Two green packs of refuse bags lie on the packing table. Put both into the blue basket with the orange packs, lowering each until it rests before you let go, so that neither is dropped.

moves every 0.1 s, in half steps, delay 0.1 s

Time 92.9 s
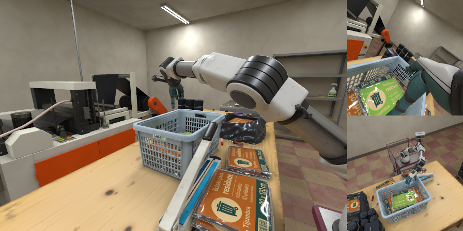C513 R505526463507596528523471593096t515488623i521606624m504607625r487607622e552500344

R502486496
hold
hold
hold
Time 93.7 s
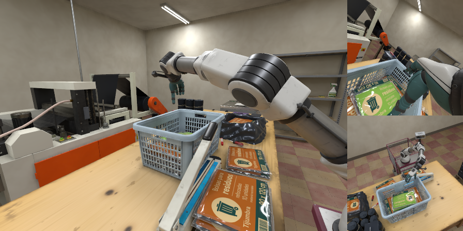C513 R505523463508595530522469592096t515488623i521606624m504607625r487607622e552500344

hold
hold
hold
hold
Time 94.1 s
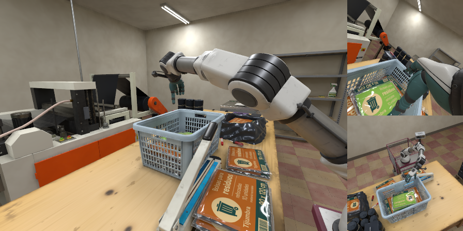C513 R505523463508595530522469592096t515488623i521606624m504607625r487607622e552500344

done
